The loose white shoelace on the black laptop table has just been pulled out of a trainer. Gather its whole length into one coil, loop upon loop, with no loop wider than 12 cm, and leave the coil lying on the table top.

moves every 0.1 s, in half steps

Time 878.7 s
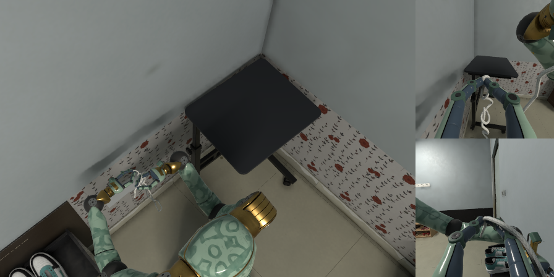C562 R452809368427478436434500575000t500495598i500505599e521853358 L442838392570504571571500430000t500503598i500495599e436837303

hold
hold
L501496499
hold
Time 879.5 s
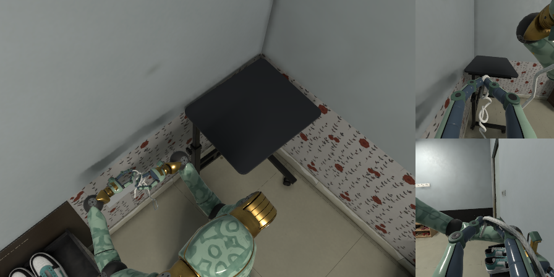C562 R452809368427478436434500575000t500495598i500505599e521853358 L441838392570504571571500430000t500503598i500495599e436837303

hold
hold
hold
L494504489491500510500t500487493i500521488
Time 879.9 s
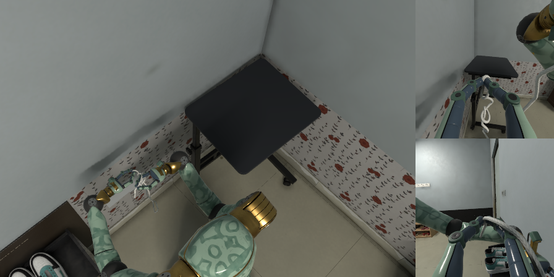C562 R452809368427478436434500575000t500495598i500505599e521853358 L441838392570505571571500430000t500503598i500495599e436837303

L485508478484500518500t500501498i500506495
L477506466492502509500t500520500i500484499
L472504459503504497500t500528499i500474498
L472502456509504490500t500528499i500471499
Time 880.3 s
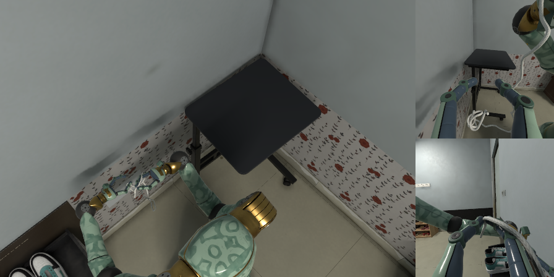C562 R452809368427478436434500575000t500495598i500505599e521853358 L435840384571511569570500428033t500524598i500480598e433835298

L477500453512504487500t500515499i500482499e497504476
L491500452513502488500t500505499
L510502453513502488500
L529500459512502487500t500499500
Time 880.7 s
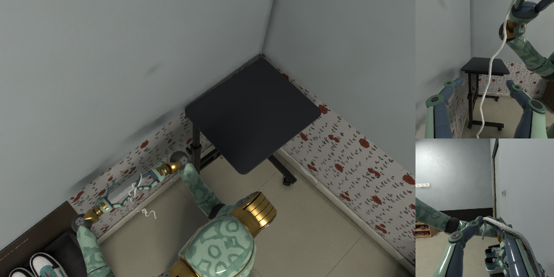C562 R452809368427478436434500575000t500495598i500505599e521853358 L435840374573497568568500427054t500533596i500468597e434838291

L540498466511500488500
L541498475508500491500
L534500480505500494500
R503498500 L522500487
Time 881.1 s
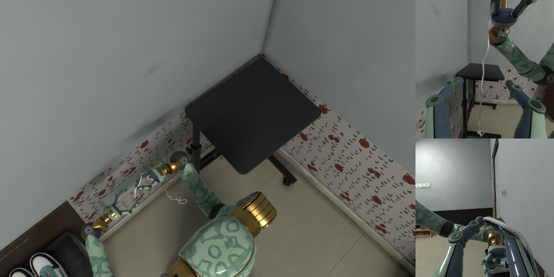C562 R452809368427478436434500575000t500495598i500505599e521853358 L442841369572489568569500427054t500532597i500468597e438842283

L510498495501500499500
hold
hold
hold
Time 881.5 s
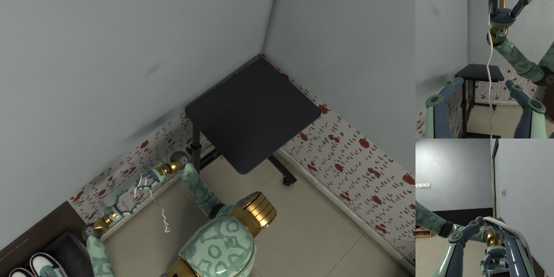C562 R452809368427478436434500575000t500495598i500505599e521853358 L442840369572488568568500427054t500532597i500468597e439843282

hold
hold
hold
hold
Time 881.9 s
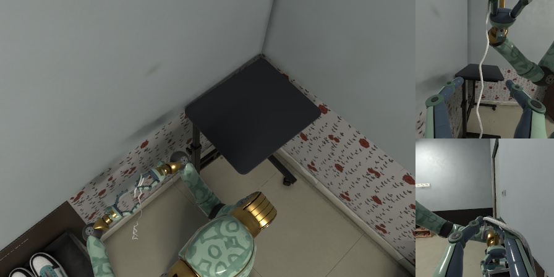C562 R452809368427478436434500575000t500495598i500505599e521853358 L442840369572488568568500427054t500532597i500468597e439843282

hold
hold
hold
hold
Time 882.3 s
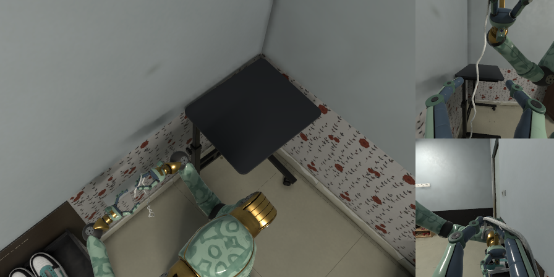C562 R452809368427478436434500575000t500495598i500505599e521853358 L442840369572488568568500427054t500532597i500468597e439843282

hold
hold
hold
hold
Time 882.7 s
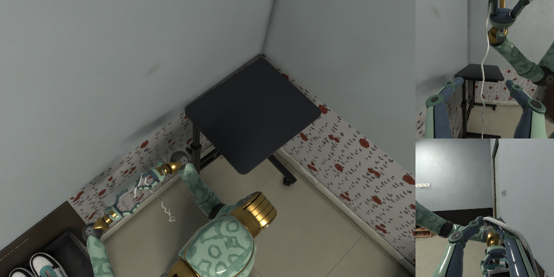C562 R452809368427478436434500575000t500495598i500505599e521853358 L442840369572488568568500427054t500532597i500468597e439843282

hold
hold
hold
hold
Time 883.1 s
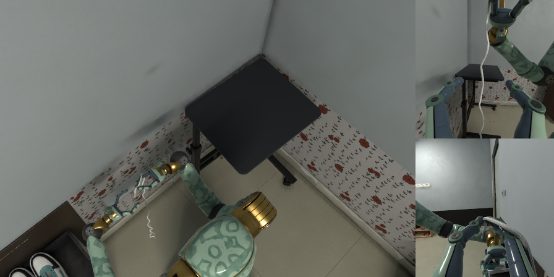C562 R452809368427478436434500575000t500495598i500505599e521853358 L442840369572488568568500427054t500532597i500468597e439843282

hold
hold
hold
hold
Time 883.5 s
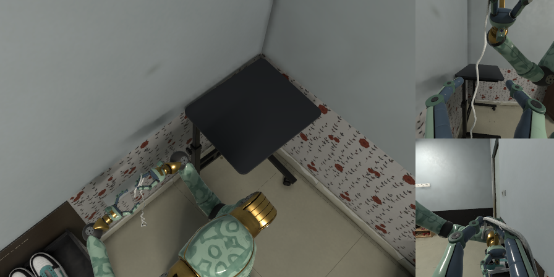C562 R452809368427478436434500575000t500495598i500505599e521853358 L442840369572488568568500427054t500532597i500468597e439843282

hold
hold
hold
hold
